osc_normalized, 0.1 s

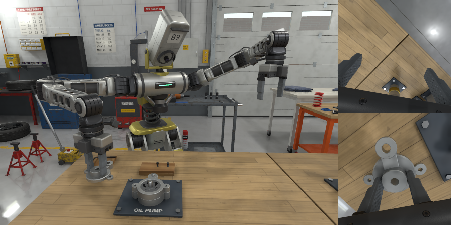R 408 -389 79, 0 0 -100, 76 66 0, 41. L 511 274 275, 0 0 -100, 0 100 0, 110. Base. Camera 986 -417 404, -86 43 -26, 45 89 -1

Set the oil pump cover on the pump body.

[0.096, 0.104, 0.033, -0.003, 0.001, 0.068, 0.43, 0.000, 0.000, 0.000, 0.000, 0.000, 0.000, -1.00, 0.000, 0.000, 0.000]
